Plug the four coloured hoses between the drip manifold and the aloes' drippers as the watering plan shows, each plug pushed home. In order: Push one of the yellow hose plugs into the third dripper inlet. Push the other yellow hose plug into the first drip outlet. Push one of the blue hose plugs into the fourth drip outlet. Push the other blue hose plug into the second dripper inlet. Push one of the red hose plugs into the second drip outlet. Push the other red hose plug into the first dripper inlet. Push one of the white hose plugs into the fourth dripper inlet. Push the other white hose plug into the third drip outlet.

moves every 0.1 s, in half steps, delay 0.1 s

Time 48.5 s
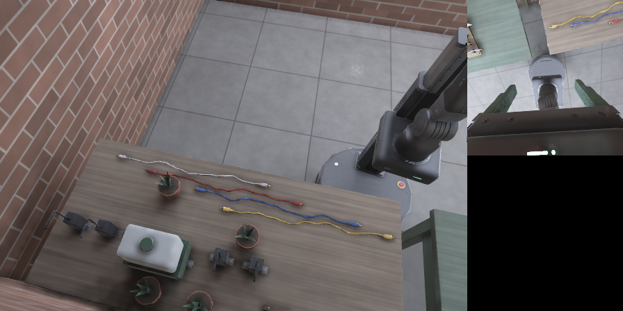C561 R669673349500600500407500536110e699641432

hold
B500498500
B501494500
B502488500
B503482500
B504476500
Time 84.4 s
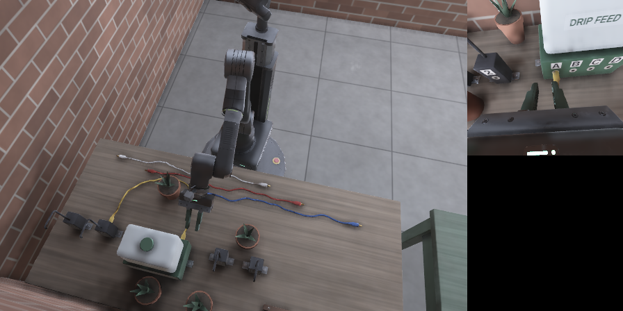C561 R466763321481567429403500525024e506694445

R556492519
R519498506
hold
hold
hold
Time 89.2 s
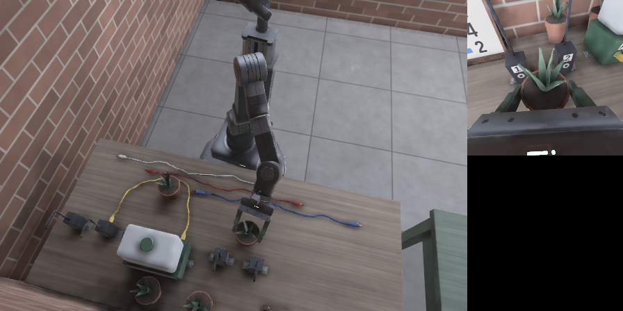C561 R511763314467557425408500540083e514695440

R501506532
R499508518
R499508506
R499504502
hold
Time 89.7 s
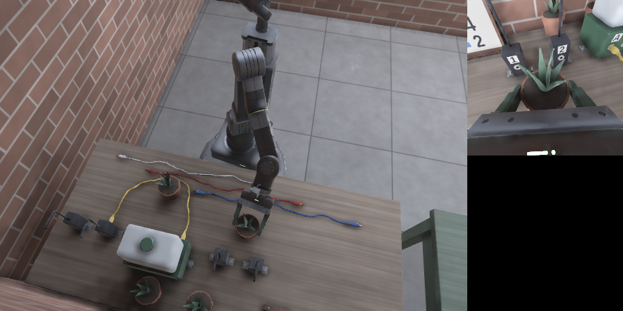C561 R511765320467557425408500540083e513694445

hold
R499502502501500498525
hold
hold
hold
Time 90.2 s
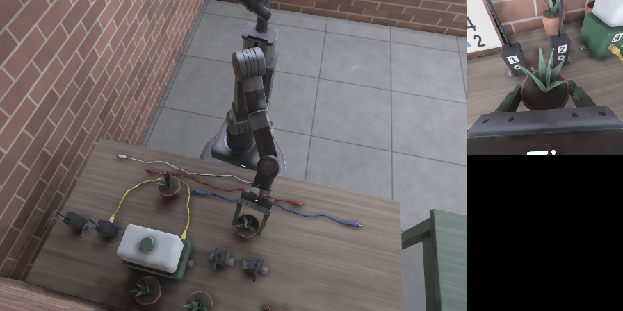C561 R511765320467557425408500540087e513694444

hold
R500498500
R504490509
R511480526
R517466544
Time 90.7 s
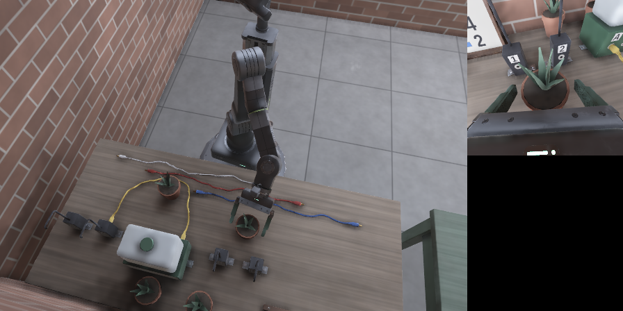C561 R512764321468557425408500540108e513694445

R520458554
R523456558
R521458553
R516470538
R507486517
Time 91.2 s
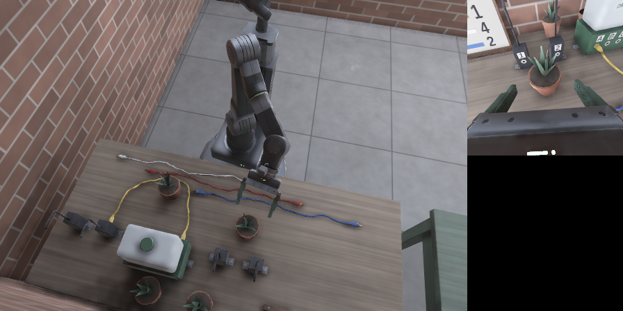C561 R517754335468557425408500540108e509693459

R501498503
hold
R500500500
hold
R498498504500502500460
R486494517503512499460
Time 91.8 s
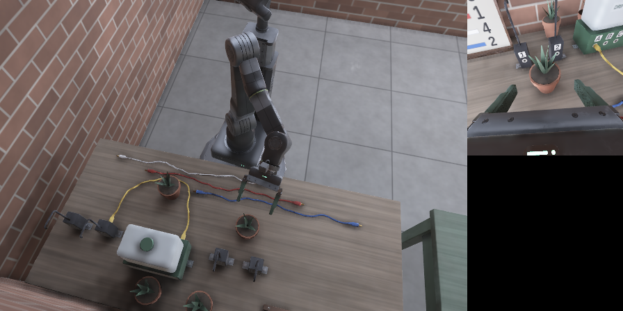C561 R518753336467557425408500540108e508693461

R472492530506524497460
R462498532507532495500
R455508528509536496500
R451516523509538496460
R449516522507538495460
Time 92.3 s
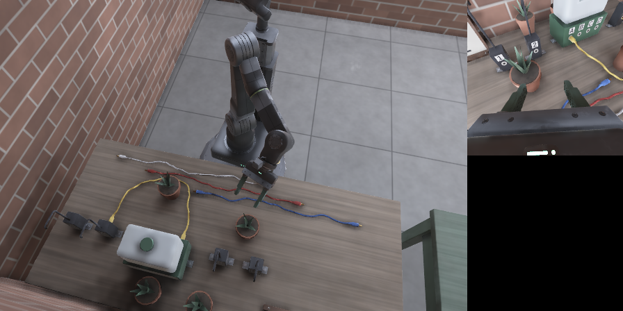C561 R508754343450564441423500564068e508693461

R449514522506536494460
R449512522507536492460
R449512522507536492460
R451514523507536492476
R451514523505536491500
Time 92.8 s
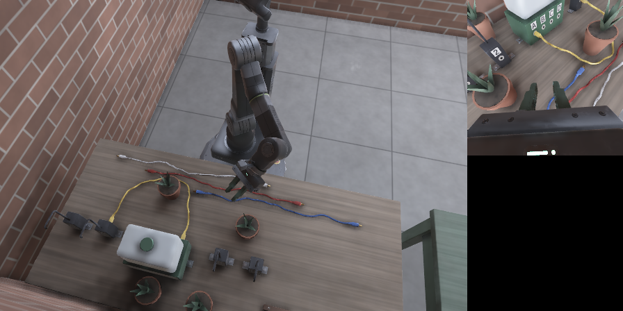C561 R495757349440570461446500584025e510693457

R449514522505536491500
R449516522504536493500
R452516521504536493500
R451514523503536490500
R449512522501536489500
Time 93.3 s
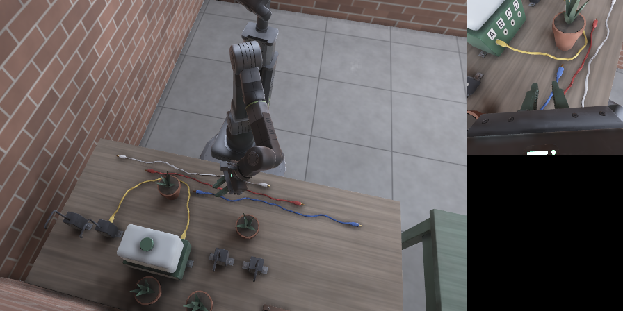C561 R482762354437576485476500597025e511693451

R449514522500536491500
R452516521500536491500
R460520519500532491500
R470522513501528494500
R485516507499516497500
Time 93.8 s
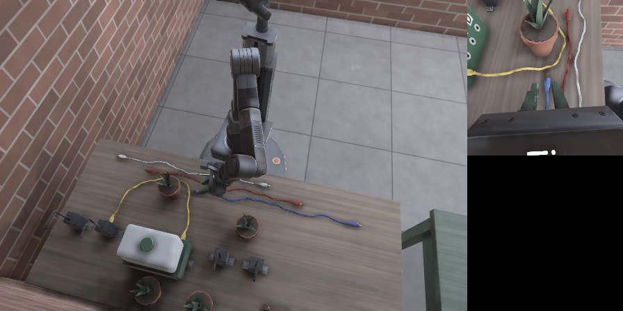C561 R470767360442582506510500599025e510694444

hold
R501498503500500500500
hold
R499500502
R499504502500502500500
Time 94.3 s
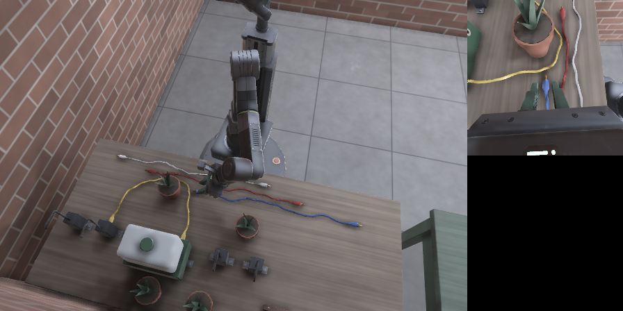C561 R469768360443582507513500599025e510694443

R492528502500506500500
R486550501500510500500
R486554501500510500500
R492544502
R496524503
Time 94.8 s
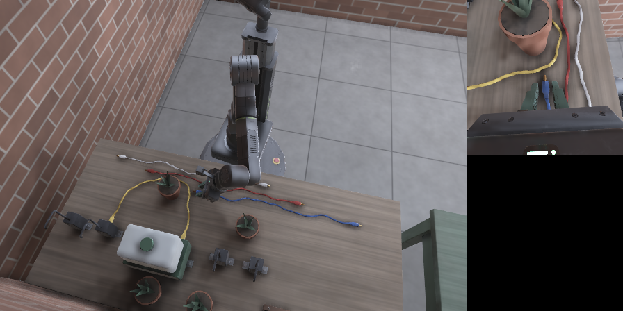C561 R466778360443582511519500598025e509695438

hold
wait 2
R500500500500500500475
hold
R499498502
hold
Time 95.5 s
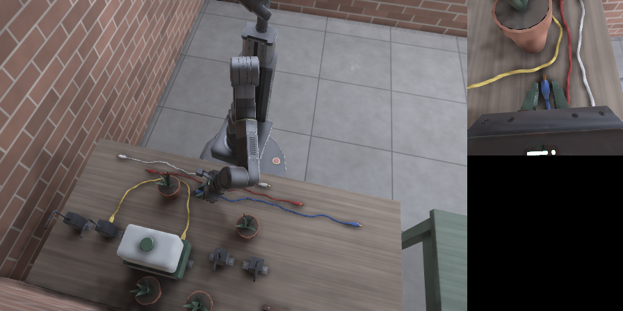C561 R466780360443582511519500598014e509695437

hold
hold
R497486496498496499500
R493462492495488497500
R488446484489480494500
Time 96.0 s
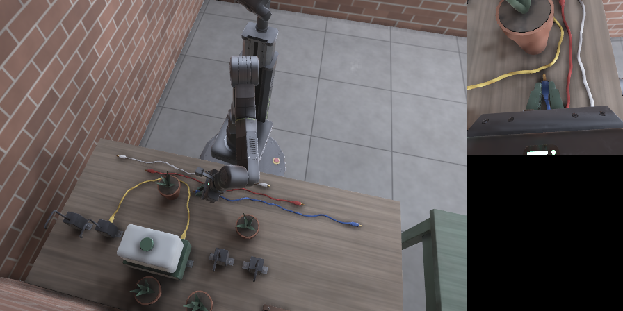C561 R465776359444582508515501599013e509695440

R484446475486472492500
R478452470485468490500
R476456469485466490500
R477458467485466490500
R479460468488466489500
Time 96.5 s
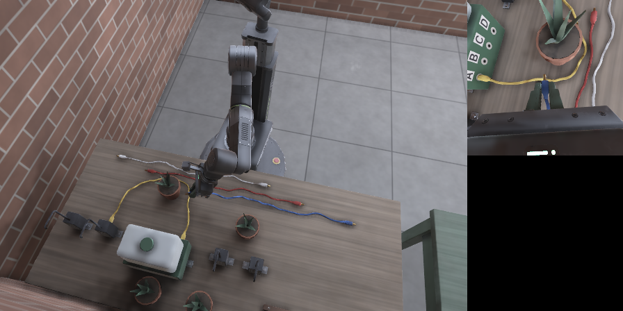C561 R461764352452586484490512599013e508694448

R479460468489466487500
R479460468490466485500
R479464468490466485500
R481468469492466486500
R480470471492466486500
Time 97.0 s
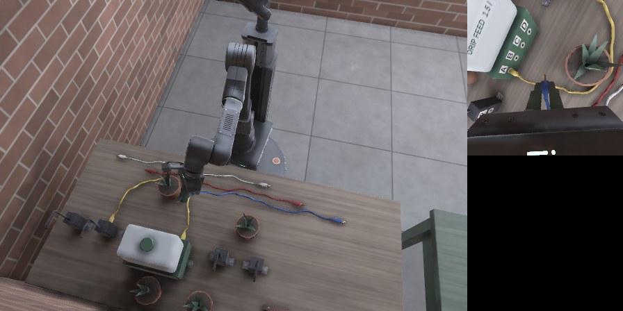C561 R455755343472589463463525589013e506693450

R479472472493466485500
R475478475493466485500
R474484477491466484500
R476488478492466482500
R477492480493466483500
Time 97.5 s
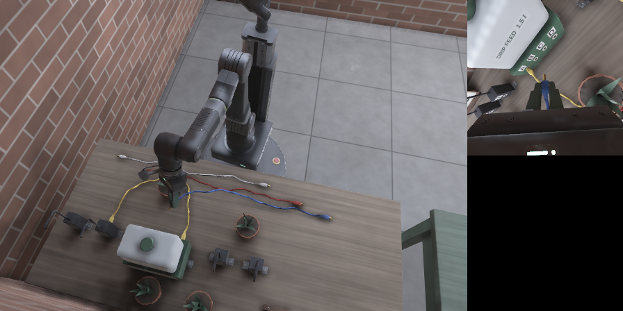C561 R448748336501587451440540569013e500695441

R477496483493466483500
R477500483494468481500
R479506484494468481500
R478512486493468480500
R479518488491468479500
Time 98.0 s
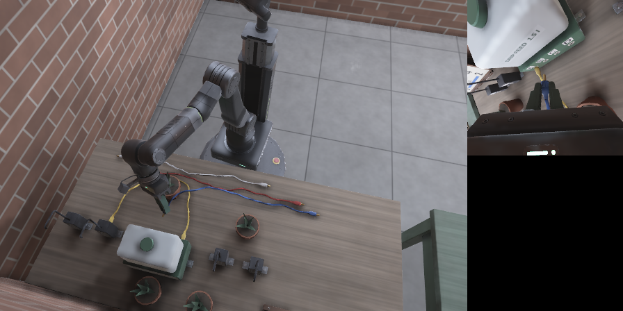C561 R442749331531582451430554547013e487700429

R478526490491468479500
R476534489488470480500
R474542493488472480500
R470552497484478480500
R463560500477490483500
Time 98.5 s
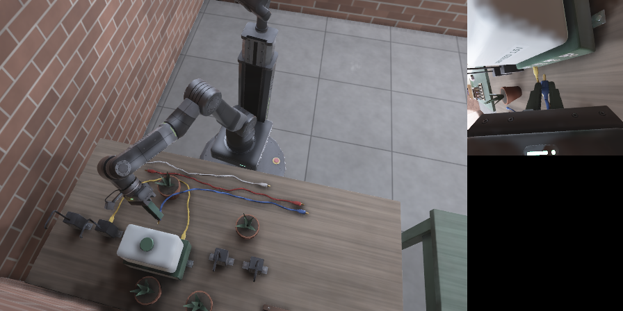C561 R436758328555570455432569523013e474707419

R464556503475506491500
R473540508477520501500
R482526508479526509500
R485518503481526510500
R488514498487518507500
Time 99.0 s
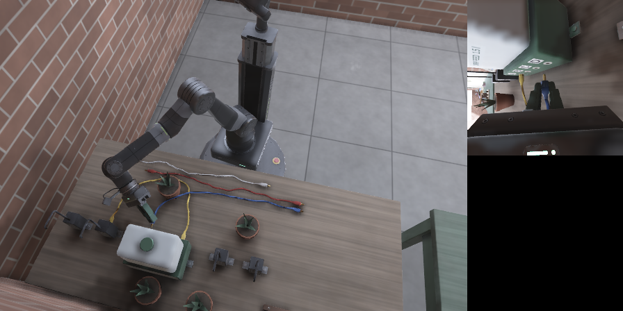C561 R427771329549556433435575515013e469707423

hold
hold
hold
hold
hold
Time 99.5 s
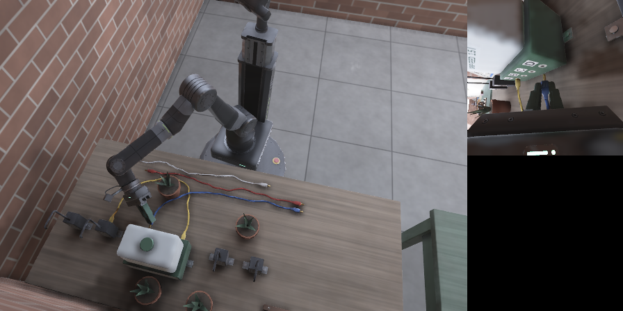C561 R426771328546555430435574516013e470707424

hold
R504498500
hold
hold
hold
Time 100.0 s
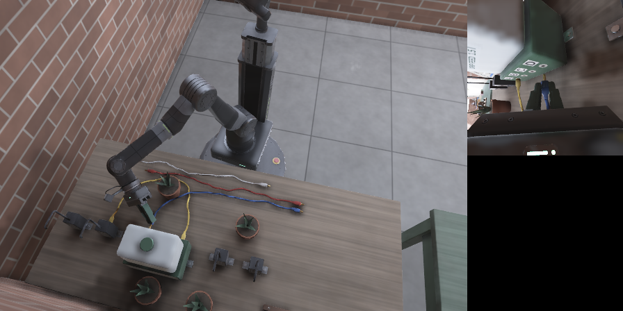C561 R427771328546555430435574516013e470707424

hold
R501498494
R500496484
R499498481
R497498485
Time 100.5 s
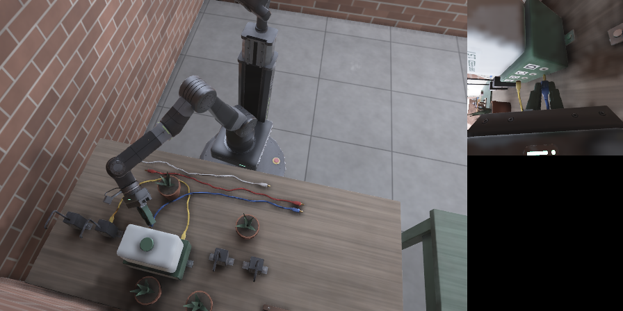C561 R426771326546555431435574516013e469708422

R498498487
R499498486
R498498483
R497498480497502501500
R497500476
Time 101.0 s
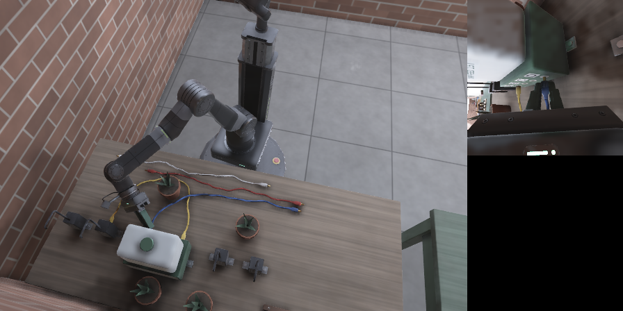C561 R425771322546555431435574516013e468709420

R498500474
R497500476
hold
hold
R500498496
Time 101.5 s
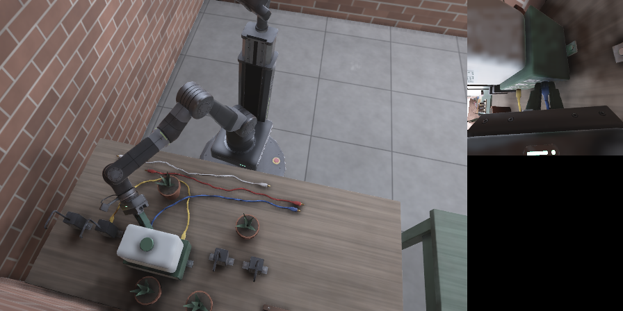C561 R425771320547555431435574516013e467710418

R503498504497502501500
R503498506
hold
hold
R503498504500500500512
hold
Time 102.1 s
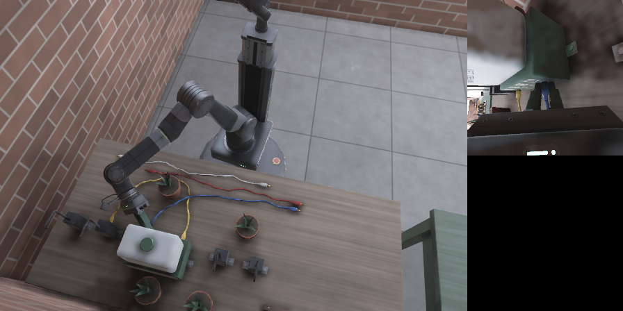C561 R425771320546554430435574515013e468710419

hold
hold
hold
hold
hold
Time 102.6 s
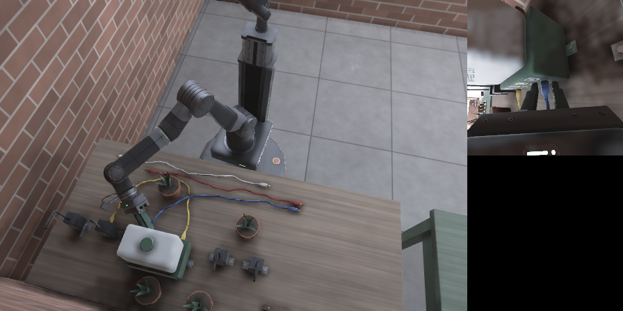C561 R425771321546555430435574515025e468709419

hold
R495476522502492505500
R491456541504482509500
R500448546506474515500
R516454538504470518500
R531456531503468520500
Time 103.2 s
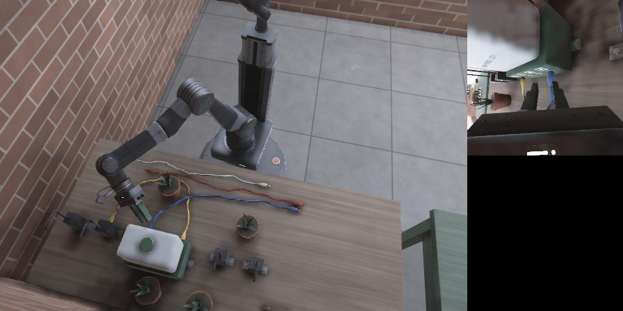C561 R424763328550560438427568508025e468709421

R543460526503468520500
R556466522503468520500
R567472519501466519500
R582476517499466518500
R594480515497468519500
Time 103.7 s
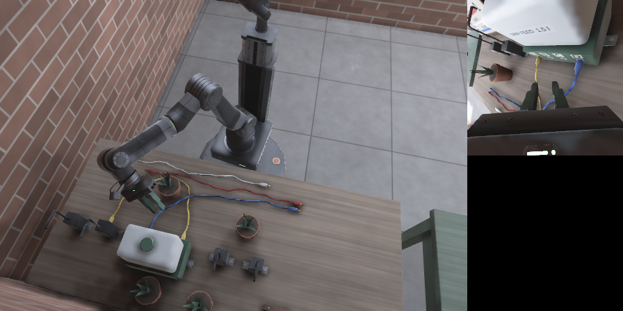C561 R438754334555571455417554485025e475705423

R605484516493468517500
R609490514494470515500
R610494512492472514500
R610498512492472511500
R608500516490474510500
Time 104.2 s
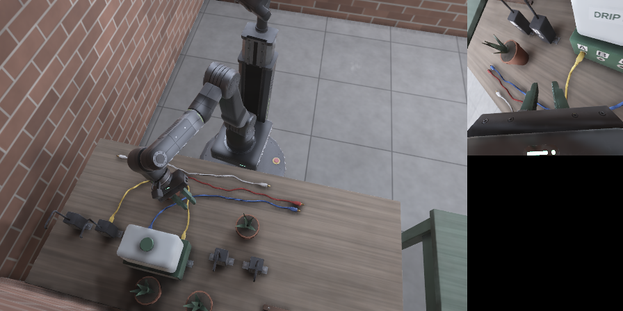C561 R466752338555576466418540459025e490699431

R608504516488474509500
R610506519485474510500
R609510521486474508500
R607512522485472507500
R605516521483470507500
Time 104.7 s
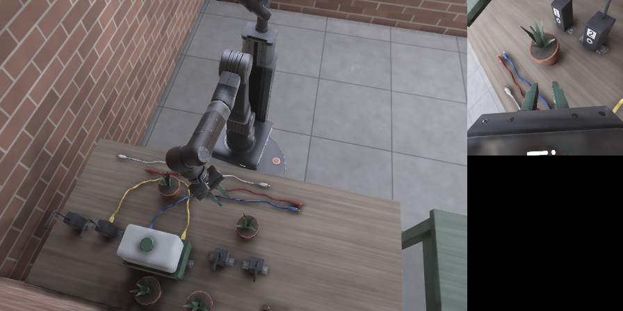C561 R495754342556578470428527436025e502694442

R606516519484470505500
R608518516483470502500
R608518511484468500500
R608518507484466500500
R607520500483466498500
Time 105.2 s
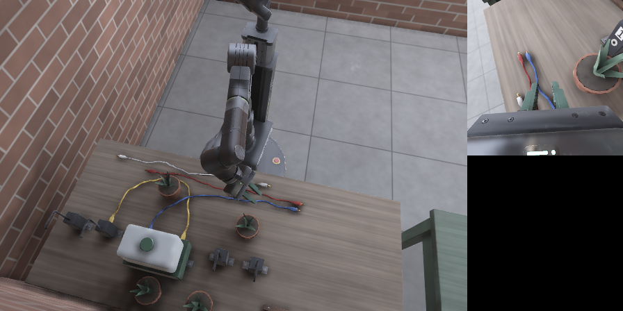C561 R524759346561575475449513415025e507693450

R603520495487466495500
R596522491487466495500
R588522489487466495500
R568522492489470494500
R545522493493476496500
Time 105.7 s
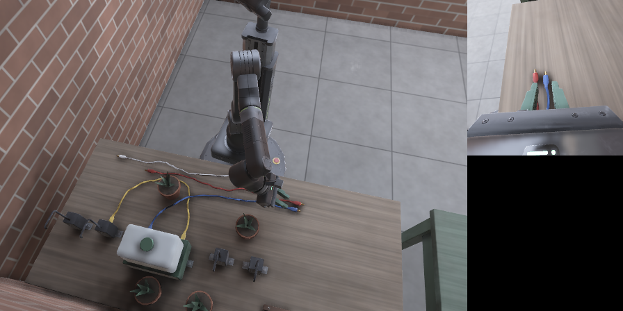C561 R552765344570570488481502402025e511695441

R523514496495488497500
hold
R499498502500500500500
hold
R500504500500502500500
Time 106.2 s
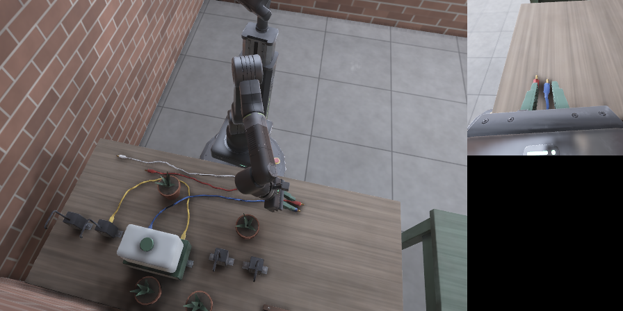C561 R555767343571570490487500401025e511695438

R505526498500512500500
R512550495500520500500
R512554495500518500500
R508544498
R503524499500504500500
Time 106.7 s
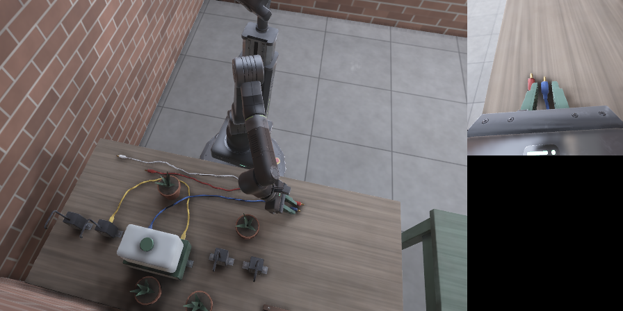C561 R557778342570570483476500403025e512695437

hold
hold
hold
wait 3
R497498501
hold
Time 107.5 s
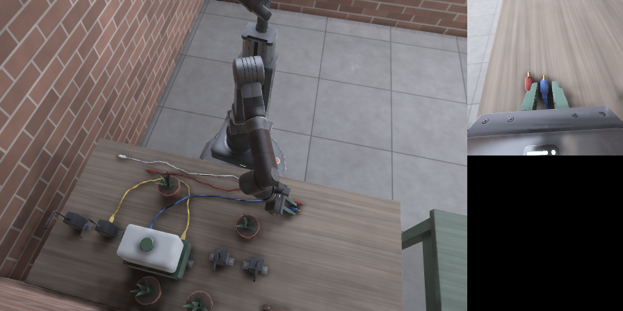C561 R557779342570570482475500403025e513696437

hold
hold
R499500502500500500475
hold
hold
R499498502
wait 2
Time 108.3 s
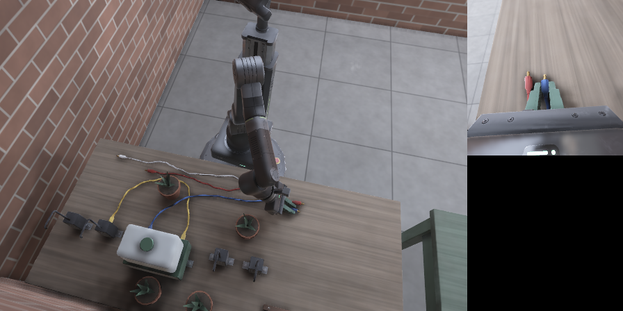C561 R557779342569570482475500403013e512695437

R492486502501504498500
R477466504504510497500
R454448505508518498500
R430442507512526495500
R413442509515532494500
R407444508515532493500
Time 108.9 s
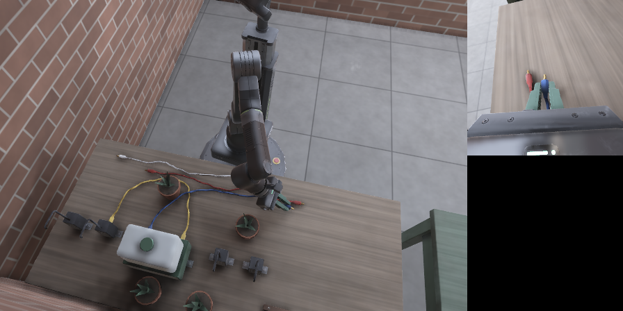C561 R548770343569569477463506407013e510694444

R407444508515532493500
R404446509514532492500
R405444507513532489500
R408446502514532487500
R412452495513532489500
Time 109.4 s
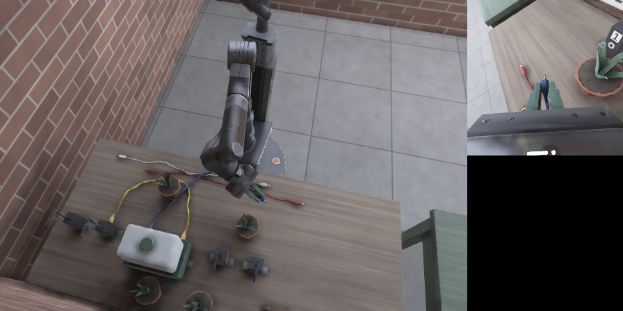C561 R520753345566567465436524427013e507693454

R415460485513532489500
R420472475512532486500
R428486465510534485500
R437498456509534487500
R446508450508534486500
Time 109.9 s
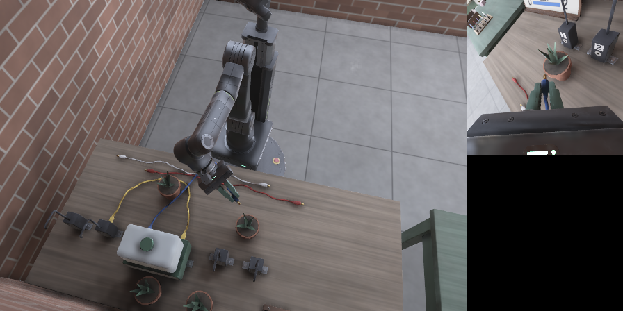C561 R500746340562564454423539450013e505693450

R455518448505534487500
R466526449505534487500
R478532454505536487500
R486540458503536486500
R497546464501536487500
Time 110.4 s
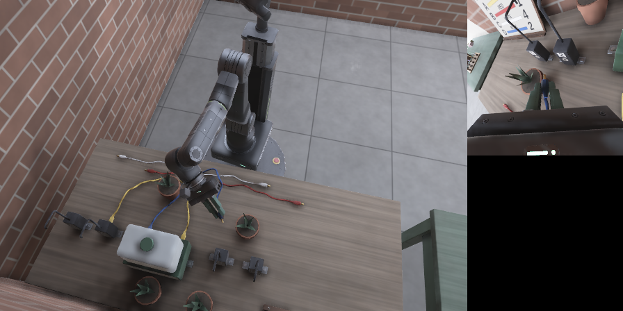C561 R488752325552559438417553482013e501695442

R506550469501534487500
R514552474501534487500
R520554477500536488500
R520550479500534488500
R520544481498530487500
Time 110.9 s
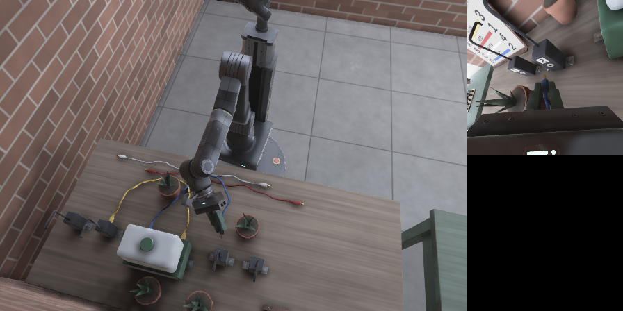C561 R490765318538555425422562506013e502695441

R512530486498522492500
R505512496499512497500
R502500501
hold
hold
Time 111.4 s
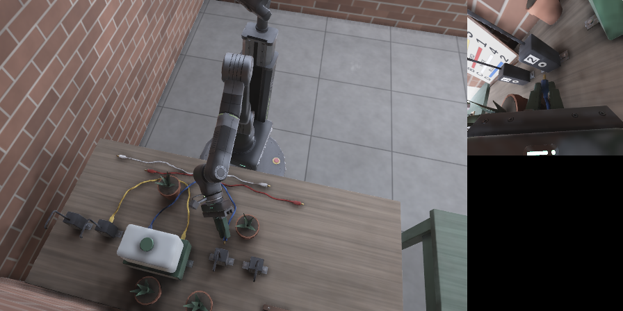C561 R493772315528552419428567518013e504695440

hold
R498498487
R494496474
R494498474
R494498481
R496498486498500499500
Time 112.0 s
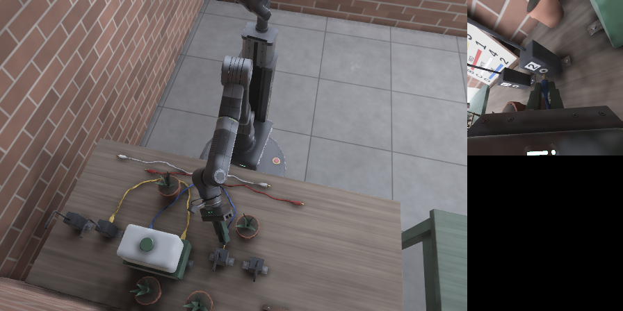C561 R492771310528552420428567518013e503696435

R496498486
R497498485
R495500479
R495500477
R494500474
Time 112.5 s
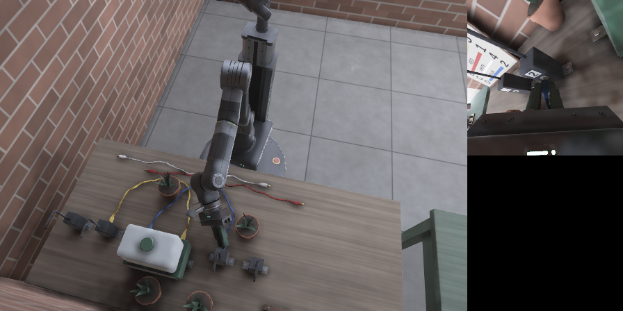C561 R491771306529552420428567517013e502697432

hold
R495500484497502501500
hold
hold
R498498495
R500498504
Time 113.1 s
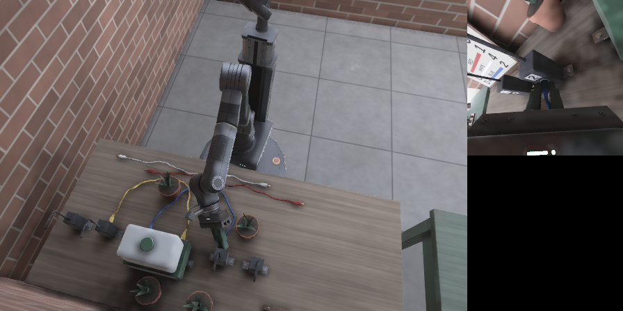C561 R491771305530552420428567517013e502697431

hold
R500498504
hold
hold
R500498504500500500511
hold
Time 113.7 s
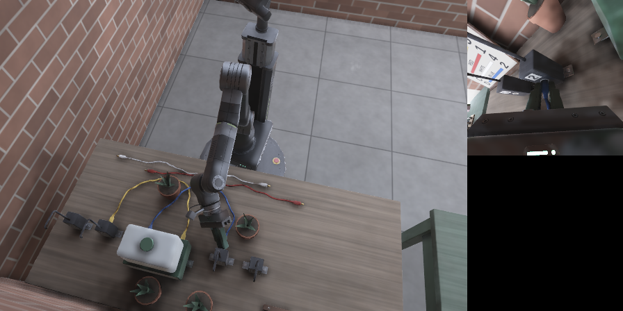C561 R491771305529551419428567517013e502697432

hold
hold
hold
hold
R486482526504504502500
R470468554507506504500
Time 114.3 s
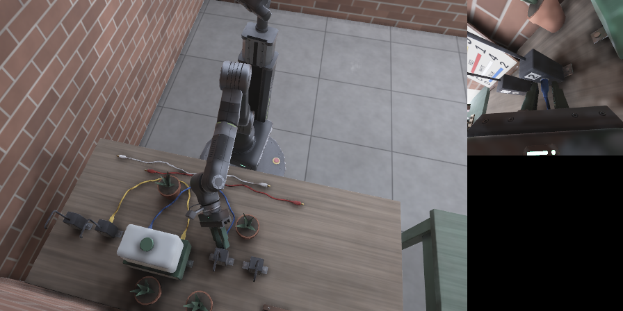C561 R491771306528552419428567518024e502697432

R457462579511510506500
R449470588517514507500
R448476595520516509500
R448484599523518508500
R449490602526522507500
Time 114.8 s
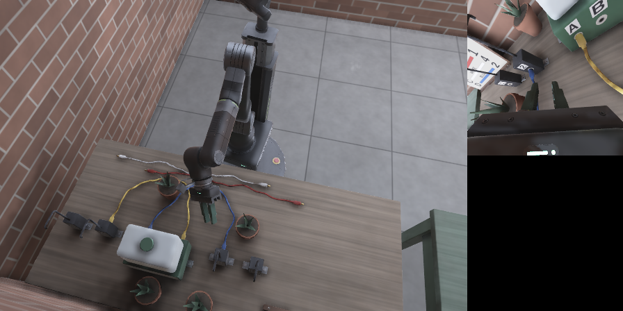C561 R479763328516564425427559534024e506693450

R450494603528522506500
R450498605529524505500
R448502604529524505500
R444504602529524502500
R439504599526526498500
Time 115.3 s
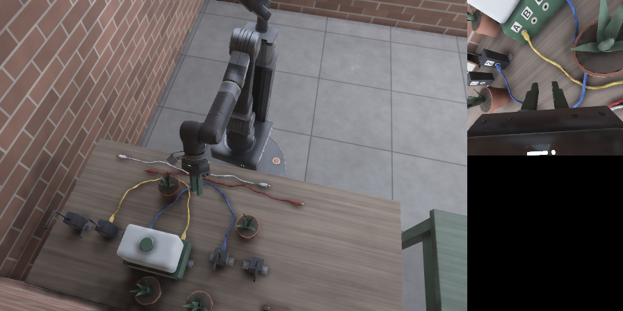C561 R465762356499581441435544562024e511693467

R433502593523526496500
R427500588521526495500
R421500582518528496500
R417500576516532495500
R417502564515534497500
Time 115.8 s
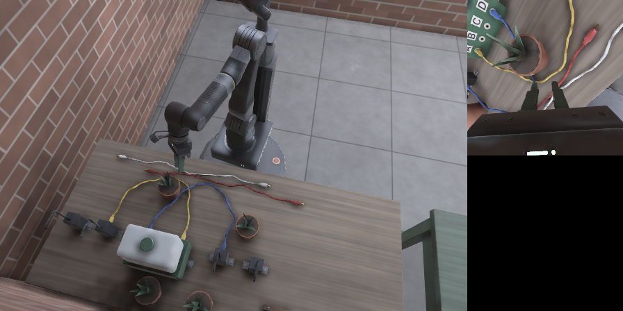C561 R444762381489591459457533584024e515693470

R419504552515534501500
R427504533516534504500
R439506516517534507500
R447508501518534510500
R455510491518532510500
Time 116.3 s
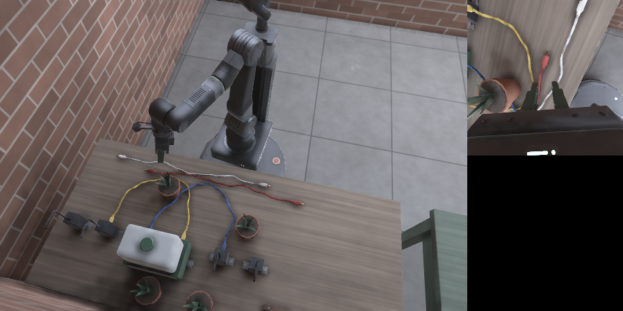C561 R426763389476595478485519597024e509693461

R461512483518532510500
R467514477519530511500
R476520478519528508500
R481522480516524504500
R490514490510514503500
